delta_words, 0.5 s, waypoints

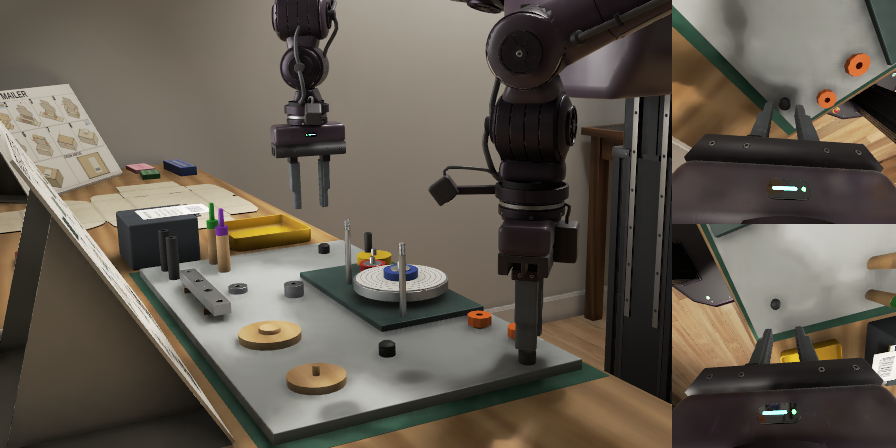R -49 249 1253, 0 100 0, -97 0 -23, 32. L 186 295 767, 0 100 0, 35 0 94, 32. Base. Camera 342, -1 23 97, 100 3 0

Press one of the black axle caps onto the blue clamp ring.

R right 0 L away 2 tipaway 0 B500500500
